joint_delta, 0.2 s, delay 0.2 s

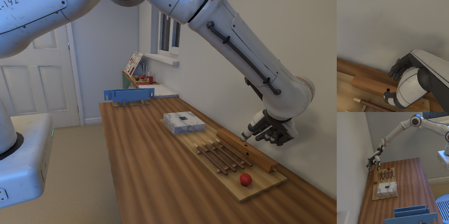R joints 20 56 68 48 47 -64, 832 -94 97, 1 50 -87, 100 -3 -1, 47, tips 21 33 177, 33 101 178, 9 100 178, -14 57 94, -30 55 85. Torso joints 523. Base. Camera 276 -442 404, 44 81 -38, 89 -46 6

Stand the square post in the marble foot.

R490540497549472463501t500500500i500500500m500500500r500500500l500500499 B500500500
